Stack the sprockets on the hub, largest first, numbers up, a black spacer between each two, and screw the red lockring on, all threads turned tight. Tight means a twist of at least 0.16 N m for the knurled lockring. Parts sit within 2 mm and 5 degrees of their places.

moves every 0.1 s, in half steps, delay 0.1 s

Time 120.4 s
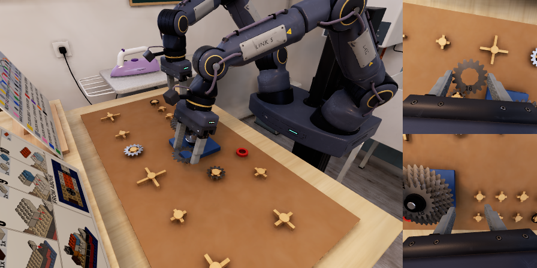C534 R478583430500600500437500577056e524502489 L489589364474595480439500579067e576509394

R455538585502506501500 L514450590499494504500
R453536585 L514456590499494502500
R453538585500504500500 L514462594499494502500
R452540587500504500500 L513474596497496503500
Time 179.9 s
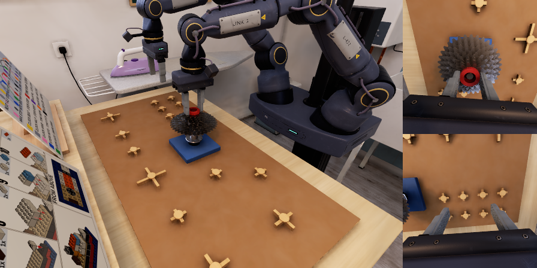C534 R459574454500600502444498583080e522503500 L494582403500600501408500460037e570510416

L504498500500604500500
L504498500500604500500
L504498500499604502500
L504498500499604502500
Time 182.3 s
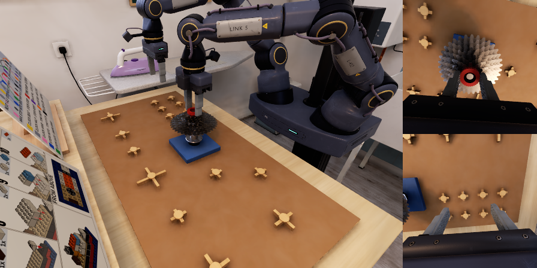C534 R459574454500600502444498583080e522503500 L494582403499600500563501423037e572515391

L502498501502500501511
hold
hold
hold
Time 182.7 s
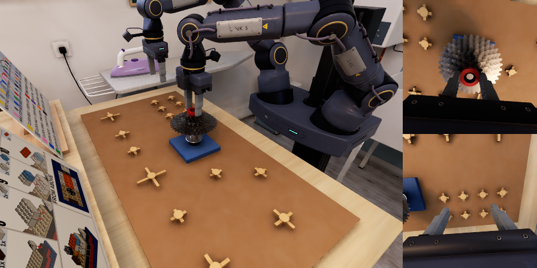C534 R459574454500600502444498583080e522503500 L494582403499600501563501422037e572515391

hold
L504500500
hold
hold
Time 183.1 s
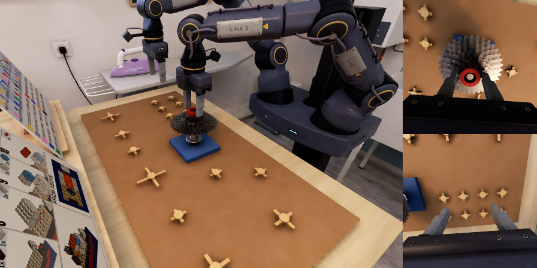C534 R459574454500600502444498583080e522503500 L494582403498600501563502422048e572515391

L503498499
hold
L503498499500496500500
L503498499500476500500
L503498499500450500500
L504498500500424500500
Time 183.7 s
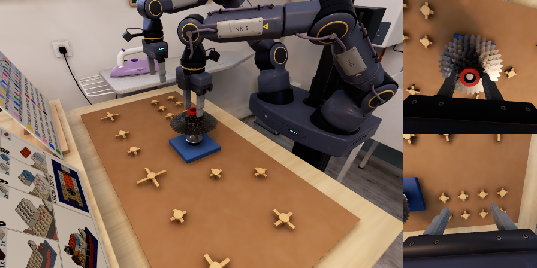C534 R459574454500600502444498583080e522503500 L494582403498600501569502427048e572515391

L504498501500406500500
L502498501500398500500
L503498499500394500500
L503498499502398501500
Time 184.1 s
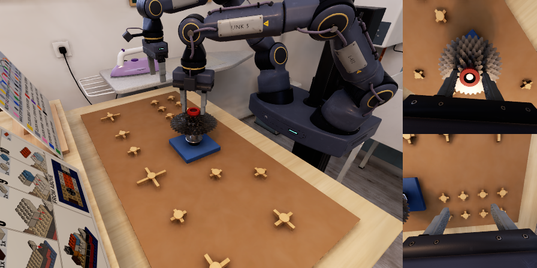C534 R459574454500600502444498583080e522503500 L494582403498600500599502486048e572513394

L503498499502396501500
L503498499501396498500
L503500499501396498500
L504500501502396501500
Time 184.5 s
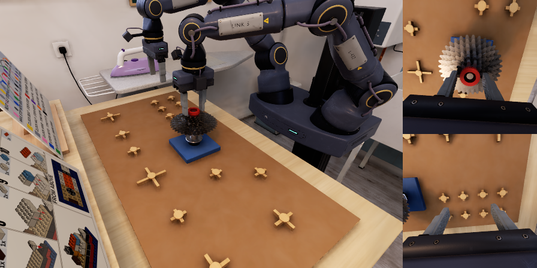C534 R459574454500600502444498583080e521503500 L494582403499600500579501561048e572511399

L504498500502398501500
L504498500500396500500
L503500499500396500500
L502498501502396501500
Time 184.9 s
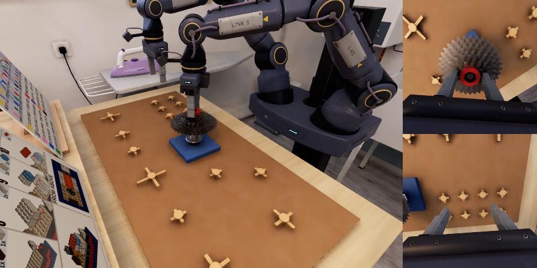C534 R459574454500600502444498583080e521503500 L494582403499600499512501599048e572510403

L503498499502396501500e494500526
L504498500501396498500
L504498501501398498500
L503498499502398501500
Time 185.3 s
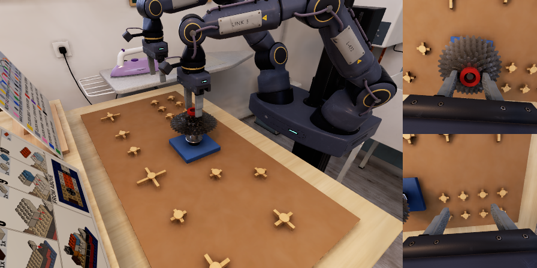C534 R459574454500600502444498583080e521503500 L494582403500600500438500578048e571510409

L503498499502398501500
L503498499500398500500
L503500499500396500500
L504498500500394500500
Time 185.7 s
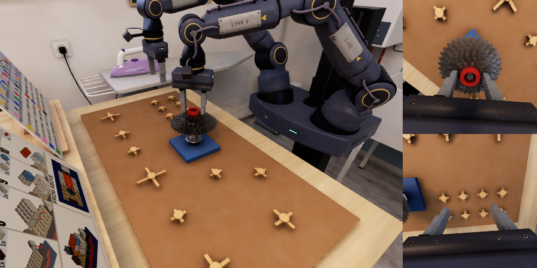C534 R459574454500600502444498583080e521503500 L494582403500600500401500512048e571510413

L504498500500398500500
L502498501502396501500
L503500499502398501460
L503500499500418500460
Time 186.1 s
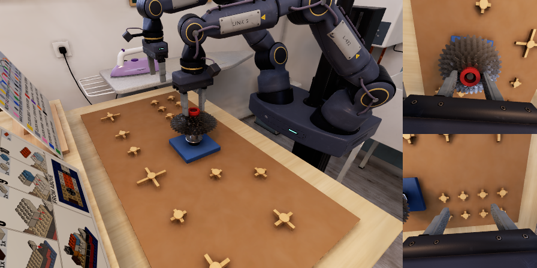C534 R459574454500600502444498583080e521503500 L494582403500600501423500436048e570510418

L503498499500440500460
L504498500500466500500
L504498500
L504498500500498500463
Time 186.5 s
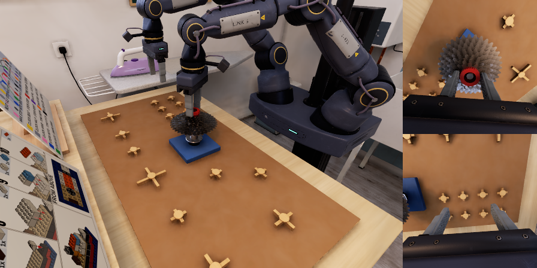C534 R459574454500600502444498583080e521503500 L494582403499600501460500408037e570511420

hold
hold
hold
L504498500500524500500
L504498500500552500500
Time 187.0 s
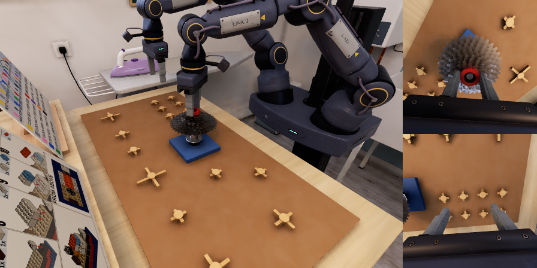C534 R459574454500600502444498583080e522503500 L494582403499600501459500409037e570511420

L504498500500576500500
L504498500500592500500
L504498500500602500500
L504498500500604500500
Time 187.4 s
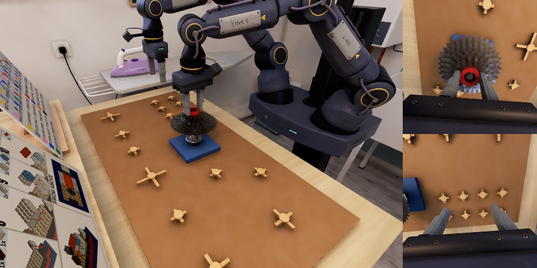C534 R459574454500600502444498583080e522503500 L494582403500600501415500447037e570510417

L504498500499604502500
L504498500499604502500
L504498500499604502500
L504498500499604502500
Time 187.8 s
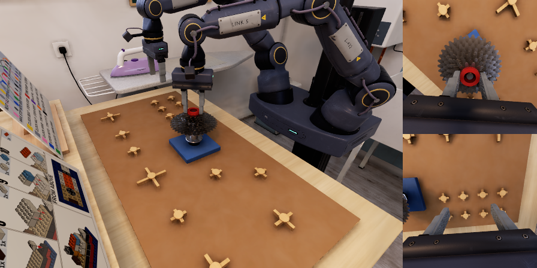C534 R459574454500600502444498583080e522503500 L494582403500600500403500523037e571510412

L503498499499602502500e499502487
L503498499500604500500
L503498499499604502500
L503498499499600502500
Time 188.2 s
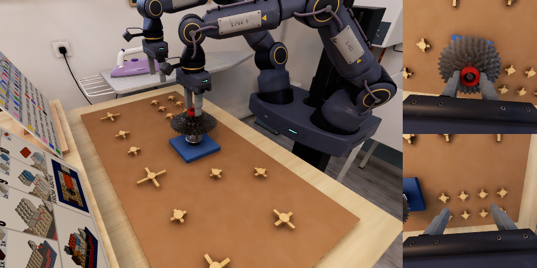C534 R459574454500600502444498583080e522503500 L494582403500600500448500585037e571510409

L503498499498600499500
L503498499497600501500
L503498499499602502500
L503498499499602502500
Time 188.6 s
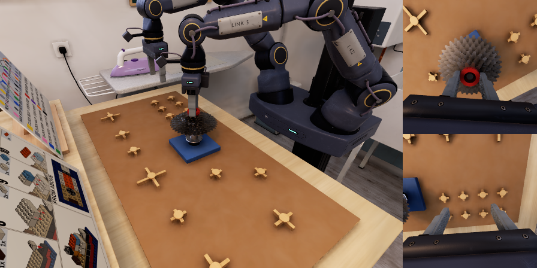C534 R459574454500600502444498583080e521503500 L494582403499600500522500598037e572510404

L503498499497602501500
L503498499497602501500
L503498499499602502500
L503498499499602502500
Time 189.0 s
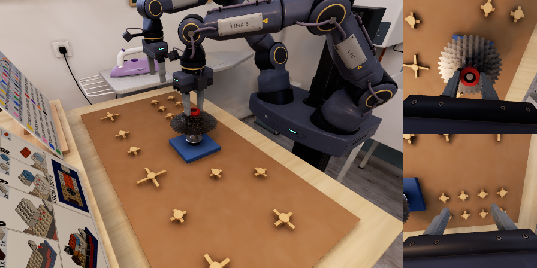C534 R459574454500600502444498583080e521503500 L494582403499600500584501555037e572511399

L502498501499590502500
L502498501499576502500
L502498501499562502500
L502498501499550502500
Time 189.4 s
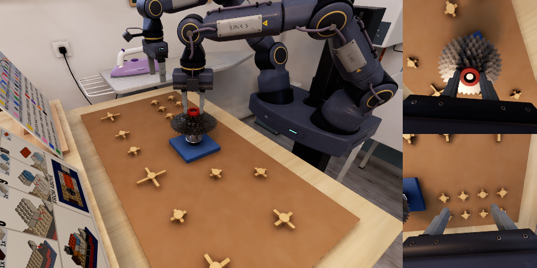C534 R459574454500600502444498583080e521503500 L494582403499600500600501493037e572513396

L502498501499540502500
L503498499501532503500
L503498499501520503500
hold
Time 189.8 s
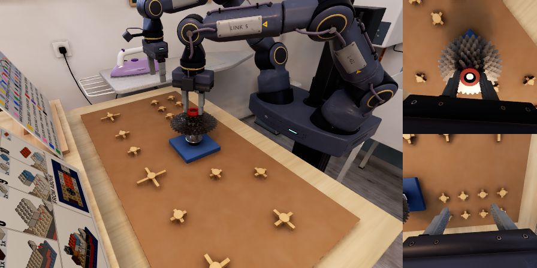C534 R459574454500600502444498583080e522503500 L494582403499600501594501467037e572513394

hold
L502498501499500502523
hold
hold
hold
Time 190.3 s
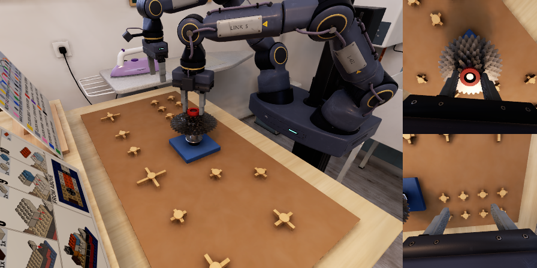C534 R459574454500600502444498583080e521503500 L494582403499600500594501466049e572513394

L504498500
hold
L503496499
L503486499
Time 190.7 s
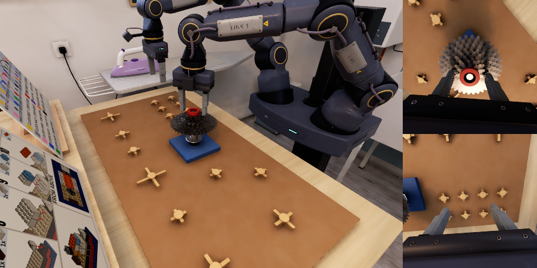C534 R459574454500600502444498583080e521503500 L494582403498600500594501466060e572513394

L504474500500500500520
L507454503
L514438508
L527428517
